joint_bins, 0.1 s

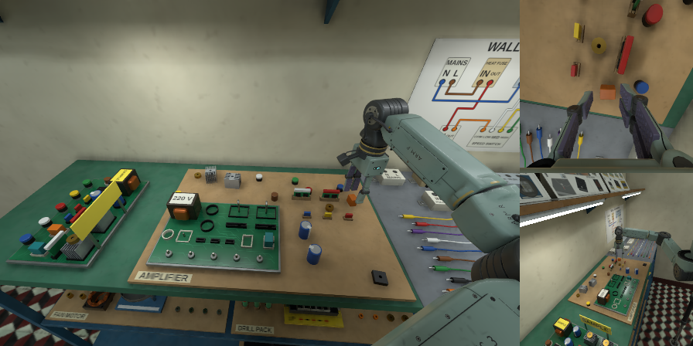R joints 70 99 -81 85 -82 100 -85, 732 -251 65, 0 0 -100, 98 21 0, 44. Torso joints 582. Base. Head 4 38. Camera 242 6 505, 79 5 -62, 7 -100 0

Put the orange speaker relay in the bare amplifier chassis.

128 128 127 128 128 127 129 94 128 128 128 128 128 128
